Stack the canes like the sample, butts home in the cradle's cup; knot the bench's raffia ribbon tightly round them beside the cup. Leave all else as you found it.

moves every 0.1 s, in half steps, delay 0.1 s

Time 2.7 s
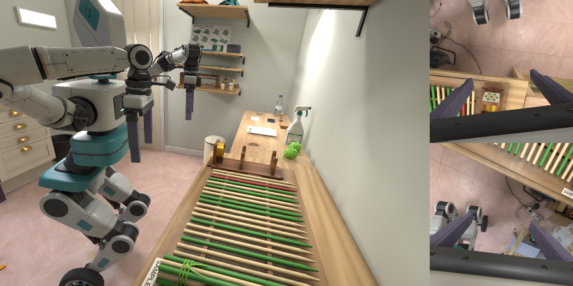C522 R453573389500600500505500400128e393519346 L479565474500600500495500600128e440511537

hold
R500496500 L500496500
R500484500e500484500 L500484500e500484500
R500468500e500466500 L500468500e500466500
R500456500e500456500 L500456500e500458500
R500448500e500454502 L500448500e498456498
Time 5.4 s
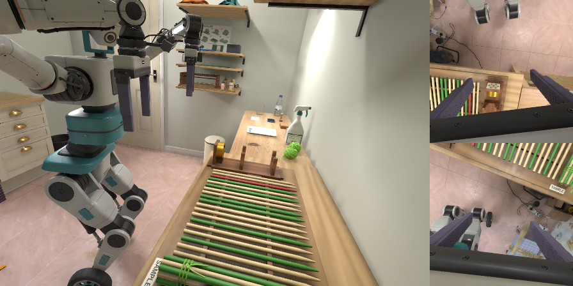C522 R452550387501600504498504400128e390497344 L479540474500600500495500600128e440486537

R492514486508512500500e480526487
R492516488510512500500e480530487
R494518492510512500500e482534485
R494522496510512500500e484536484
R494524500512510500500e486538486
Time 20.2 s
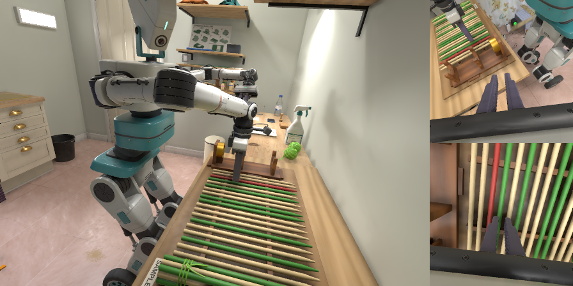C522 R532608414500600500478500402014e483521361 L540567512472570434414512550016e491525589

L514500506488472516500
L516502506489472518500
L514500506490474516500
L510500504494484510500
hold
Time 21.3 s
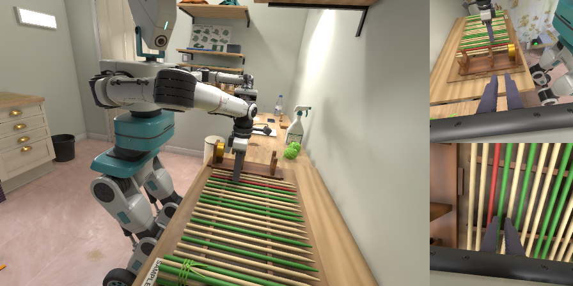C522 R532608414500600500478500402014e483521361 L544568514482558420403500522016e486528593

R546516497
R536518497
R518522499
R506522500
R502514500
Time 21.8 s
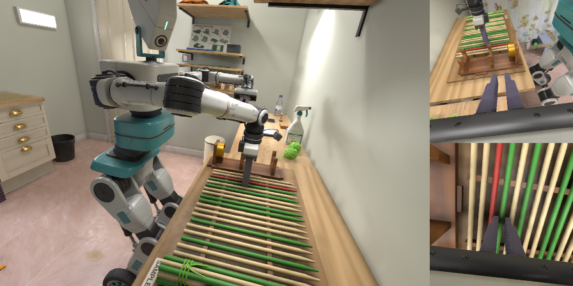C522 R541612413500600500478500402014e487525366 L544568514482558420403500522016e486528593

hold
R500502500
R500500500500500500495
hold
hold
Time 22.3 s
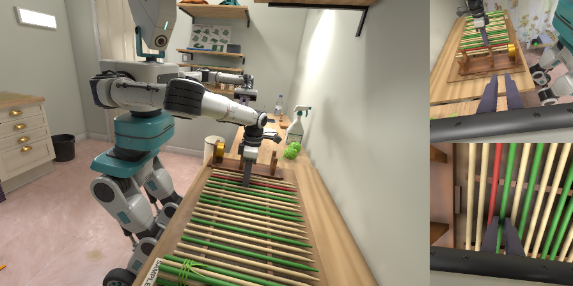C522 R541614413500600500478500402014e487526366 L544568514482558420403500522016e486528593

hold
R500496500
R502474500502500500500
R508446502504500498500
R522424507512500498500
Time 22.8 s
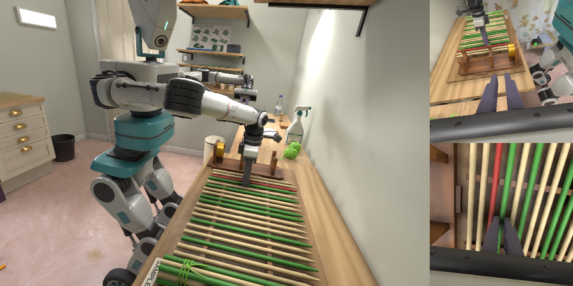C522 R542612413500600500478500402011e487525365 L544568514482558420403500522016e486528593

R534414513518500497500
R543414529524500495500
R543426549530500493500
R536456575530500491500
R529484595530500491500e513510518
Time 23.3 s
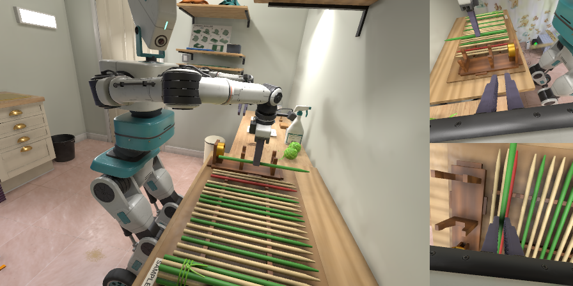C522 R551590420504598519479520404011e486520365 L544568514482558420403500522016e486528593

R525496603532500491500
R523502601530500491500
R519518589524500493500
R516536572518500495500
R511552546510500498500
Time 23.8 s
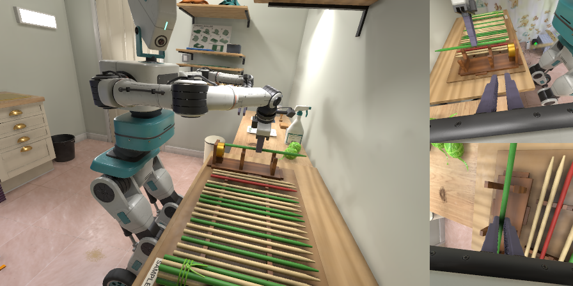C522 R557589447510589545481546413011e491527371 L544568514482558420403500522016e486528593

R507556524504500498500
R502538510
hold
hold
hold
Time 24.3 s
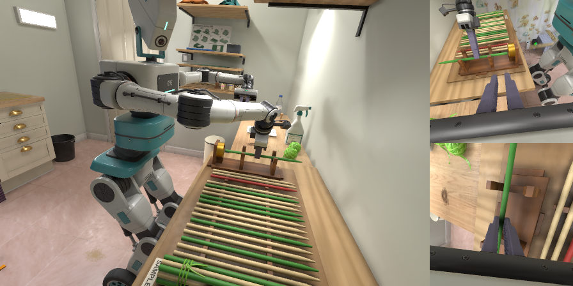C522 R559600454511587549482550415011e493534375 L544568514482558420403500522016e486528593

R500512500
R498522502
R488518504
R478506505
R474500505
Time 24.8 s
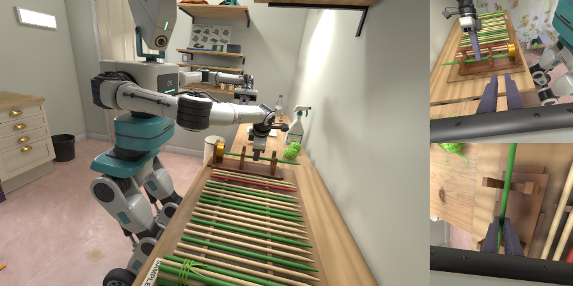C522 R557603454512587549482550415011e492535374 L544568514482558420403500522016e486528593

R474498505
R472500505
R474500507
R486500502
R496500500
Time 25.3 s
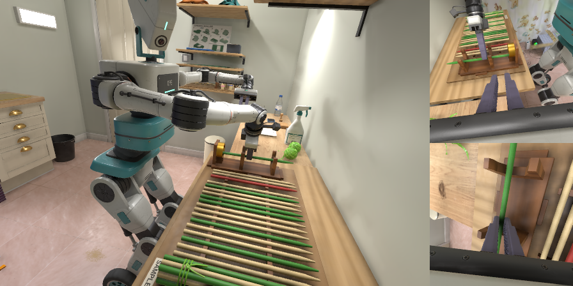C522 R551603456512587549482550415011e490534370 L544568514482558420403500522016e486528593

hold
hold
R496500502500498500506
hold
hold
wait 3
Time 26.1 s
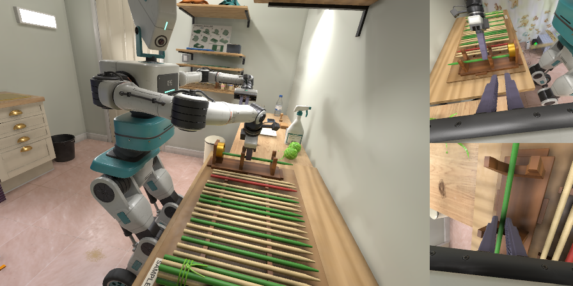C522 R550603456512587549482550415017e490534370 L544568514482558420403500522016e486528593

R500492494
R498476486e496482490
R495470466492500502497e492470488 Le500496500
R492480438480500507500e494462492
R490490420472502509500e494460494
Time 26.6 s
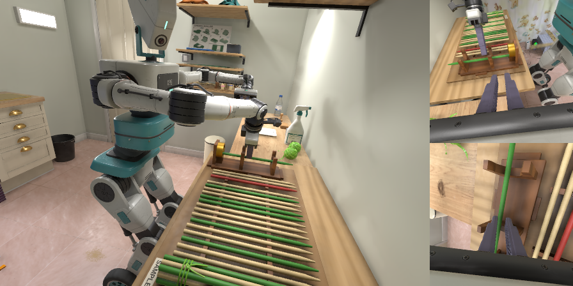C522 R549598450511589545482546413017e489531368 L544568514482558420403500522016e486528593

R487492414466502509500e496460500
R474508429464500509500
R457528461462500509500
R448542486464500509500
R446546496468500509500
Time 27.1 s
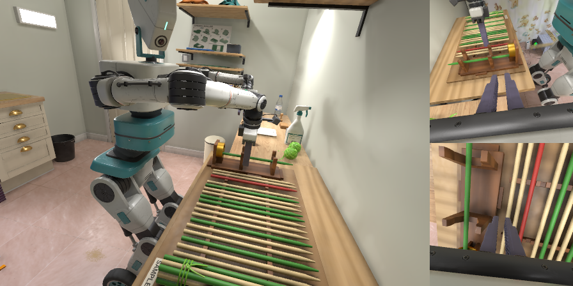C522 R541601433503599514479514403014e488521369 L544568514482558420403500522016e486528593

R460534497476500505500
R482514501
hold
R500500500500500502500
hold
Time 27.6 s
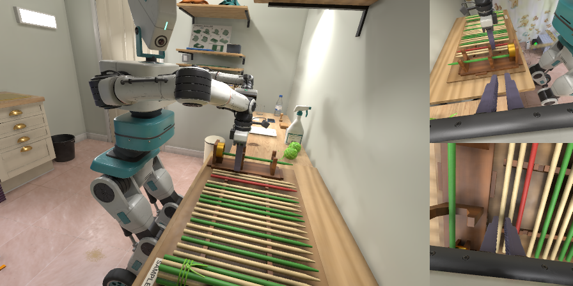C522 R535607433501600500478500402014e491520374 L544568514482558420403500523016e486528593

hold
R524506495
R548512491
R552518488500498500500
R544520491
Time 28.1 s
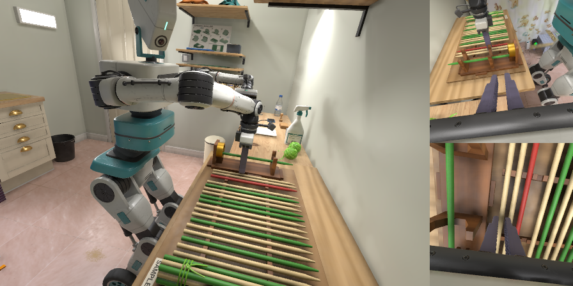C522 R541609431500600500478500402014e493522376 L544568514482558420403500522016e486528593

R526522493
R508524498
R502516500
R500508498
hold
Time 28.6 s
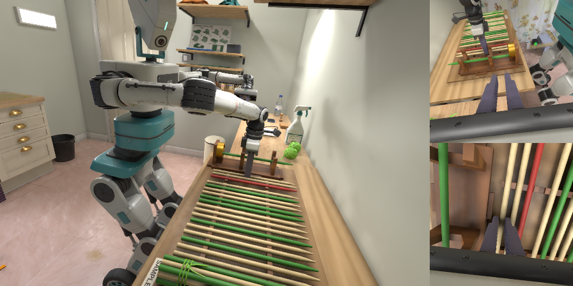C522 R546614430500600500479500402014e494526380 L544568514482558420403500522016e486528593

R500500498500500500495
hold
hold
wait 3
R500496500
R500474500500500500497
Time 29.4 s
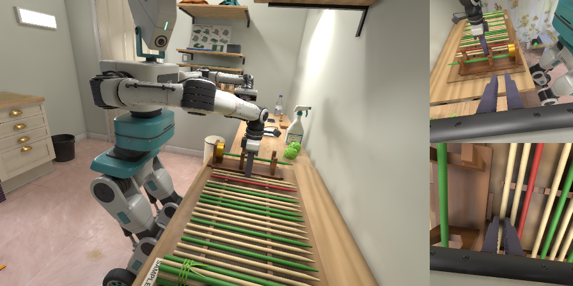C522 R546614430500600500479500402011e494527379 L544568514482558420403500522016e486528593

R506446500504500500500
R518422503512500498500
R530412505518500495500
R537416517526500493500
R535430531532500493500e489492482
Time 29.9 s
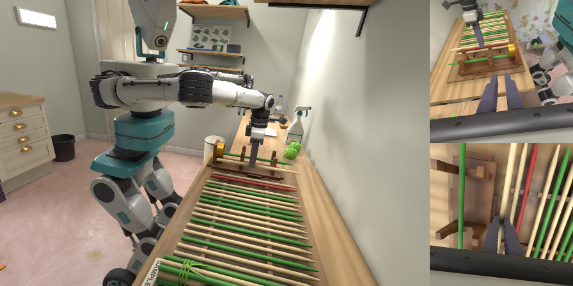C522 R550598431502600508479508403011e492521376 L544568514482558420403500522016e486528593

R527456547536500491500e494502484
R522482561536500491500e496518486
R518502567534500491500e500534490
R516514566532500491500
R509536546522500493500
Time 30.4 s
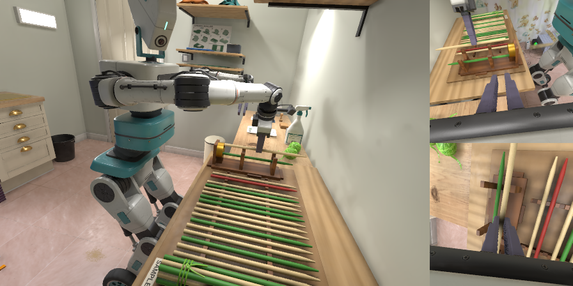C522 R557588445509591539481540411011e491524373 L544568514482558420403500522016e486528593

R505550522510500498500
R502538508
hold
hold
hold
